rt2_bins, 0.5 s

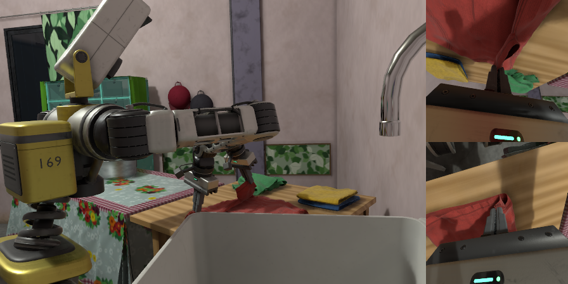R 396 0 54, 0 27 -96, -2 96 27, 2. L 651 -8 97, 49 1 -87, -2 100 0, 3. Base. Camera -309 -838 400, 68 72 -12, 72 -69 -5

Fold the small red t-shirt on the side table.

0 125 121 120 149 128 128 255 128 105 96 128 118 129 254 128 128 128
